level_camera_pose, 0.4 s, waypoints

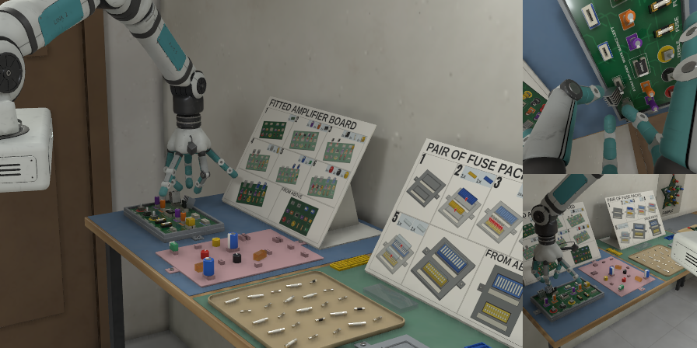R -172 580 1959, 0 100 0, -70 0 71, 36, tips 0 -26 147, 113 -36 129, 15 22 147, -15 21 146, -113 -37 129. Base. Camera 650, 0 27 96, 100 0 0
R457645740500600500430500571036t500500500i500500500m500500500r500500500l500500500 B500500500

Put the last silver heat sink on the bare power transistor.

R457645740500600500419500558036
